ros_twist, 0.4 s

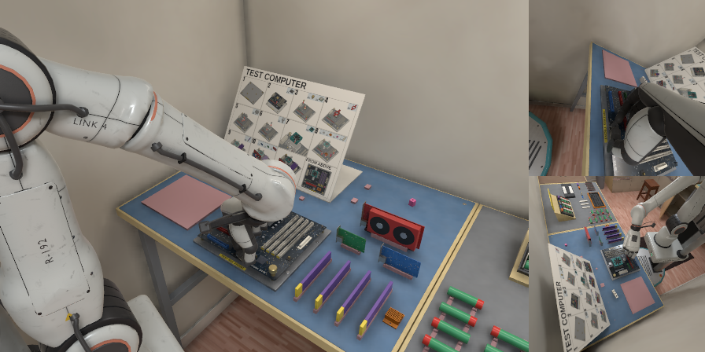R 398 131 24, -1 -1 -100, 28 96 -1, 2, tips 24 48 155, 26 82 157, 9 62 95, -14 59 85, -30 57 77. Base. Camera 65 -424 667, 49 67 -56, 79 -61 -4

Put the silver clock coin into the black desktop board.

twist: {linear: {x: 0.001, y: 0.000, z: -0.001}, angular: {x: 0.00, y: 0.00, z: 0.00}}
gripper: {position: 0.004}
thumb: {thumb_x: -0.001, thumb_y: -0.010, thumb_z: 0.003}
index: {index_x: -0.001, index_y: 0.011, index_z: 0.003}
middle: {middle_x: 0.000, middle_y: 0.000, middle_z: 0.000}
ring: {ring_x: 0.001, ring_y: 0.000, ring_z: 0.000}
little: {little_x: -0.002, little_y: 0.000, little_z: -0.003}
cmd_vel: {linear: {x: 0.000, y: 0.000}, angular: {z: 0.000}}
